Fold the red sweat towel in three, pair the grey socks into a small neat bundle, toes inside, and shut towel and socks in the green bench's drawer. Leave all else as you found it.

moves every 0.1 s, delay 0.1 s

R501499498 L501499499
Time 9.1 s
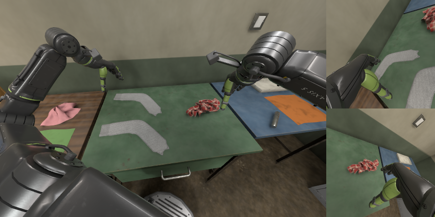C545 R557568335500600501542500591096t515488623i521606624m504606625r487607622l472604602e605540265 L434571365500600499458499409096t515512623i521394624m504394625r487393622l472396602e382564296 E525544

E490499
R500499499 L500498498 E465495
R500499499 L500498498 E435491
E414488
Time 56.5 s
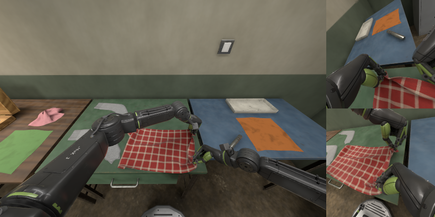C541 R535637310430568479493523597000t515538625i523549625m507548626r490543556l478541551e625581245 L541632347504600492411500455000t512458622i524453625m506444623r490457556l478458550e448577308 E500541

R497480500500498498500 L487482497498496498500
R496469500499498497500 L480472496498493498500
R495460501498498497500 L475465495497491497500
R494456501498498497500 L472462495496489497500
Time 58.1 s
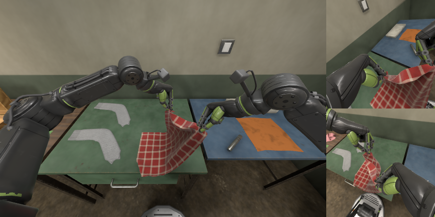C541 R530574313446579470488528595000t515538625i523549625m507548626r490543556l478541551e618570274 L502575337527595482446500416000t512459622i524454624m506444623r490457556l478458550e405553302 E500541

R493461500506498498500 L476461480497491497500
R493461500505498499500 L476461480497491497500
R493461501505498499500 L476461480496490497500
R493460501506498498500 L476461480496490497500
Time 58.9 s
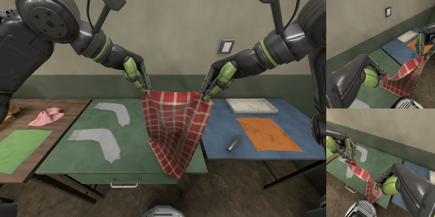C541 R525541315452585479483514598000t515538625i523549625m507548626r490543556l478541551e606551292 L482541321541590483472494404000t512459622i524454624m506444623r490457556l478458550e392537291 E500541

R495469500504498499500e492475503 L482470484497493498500
R496480500503499499500e494482501 L488480489498495499500
R498488500 L494488494499497499500
L498494497
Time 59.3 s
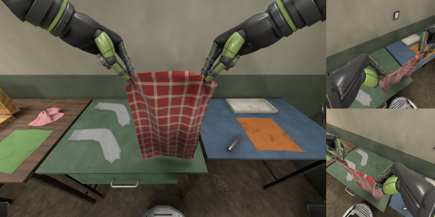C541 R523528315454587483481509598000t515538625i523549625m507548626r490543556l478541551e603540293 L475529315546588485483492402000t512459622i524454624m506444623r490457556l478458550e388531286 E500541

hold
hold
hold
hold
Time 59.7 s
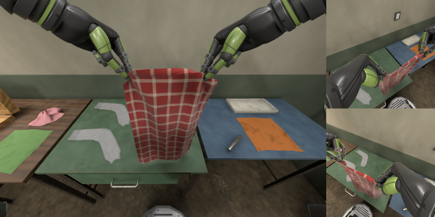C541 R523527315454587483481509598000t515538625i523549625m507548626r490543556l478541551e602539292 L474528315547587485484491402000t512459622i524454624m506444623r490457556l478458550e388530285 E500541

hold
R501499499 L500500499
R502499499
hold
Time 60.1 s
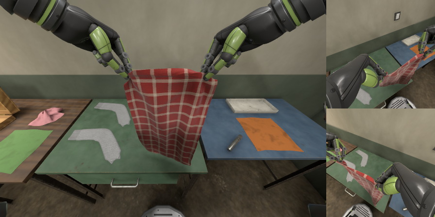C541 R523527315454587484481508598000t515538625i523549625m507548626r490543556l478541551e603539292 L474528315546587485484491402000t512459622i524454624m506444623r490457556l478458550e388530285 E500541

hold
hold
hold
hold
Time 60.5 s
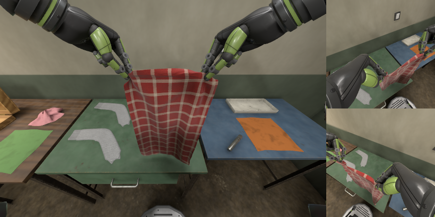C541 R523527315454587484481509598000t515538625i523549625m507548626r490543556l478541551e603539292 L475528315546587485484491402000t512459622i524454624m506444623r490457556l478458550e388530285 E500541

hold
hold
hold
hold
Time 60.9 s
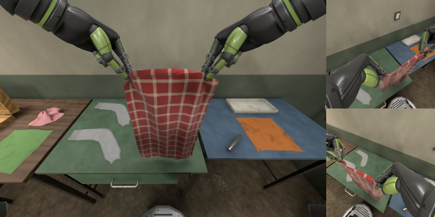C541 R523527315454587484481509598000t515538625i523549625m507548626r490543556l478541551e603539292 L475528315546587485484491402000t512459622i524454624m506444623r490457556l478458550e388530285 E500541

hold
hold
hold
hold
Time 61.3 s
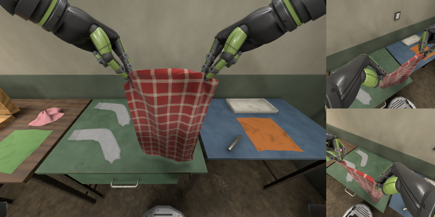C541 R523527315454587484481509598000t515538625i523549625m507548626r490543556l478541551e603539292 L474528315546587485484491402000t512459622i524454624m506444623r490457556l478458550e388530285 E500541

hold
hold
hold
hold
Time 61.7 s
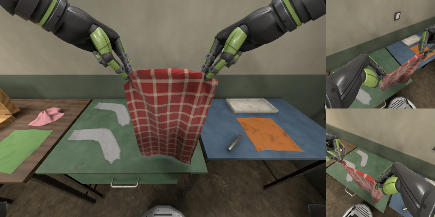C541 R523527315454587483481509598000t515538625i523549625m507548626r490543556l478541551e603539292 L474528315546587485484491402000t512459622i524454624m506444623r490457556l478458550e388530285 E500541

hold
hold
hold
hold
